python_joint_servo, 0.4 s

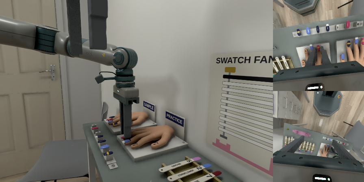R joints 116 30 -100 113 -68 85 -100, 513 -103 322, 0 0 -100, 0 100 0, 128. L joints 84 16 -99 75 -94 77 -129, 688 61 48, 0 0 -100, 15 99 0, 21. Torso joints 721. Camera 426 -408 288, 54 83 -17, 84 -55 0
right.servo_j([2.029, 0.530, -1.744, 1.980, -1.186, 1.479, -1.743])
right.gripper.move(0.128)
left.servo_j([1.459, 0.285, -1.736, 1.311, -1.634, 1.349, -2.244])
left.gripper.move(0.021)
torso.move(0.721)

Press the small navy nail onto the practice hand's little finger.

left.servo_j([1.476, 0.413, -1.754, 1.641, -1.683, 1.355, -2.037])
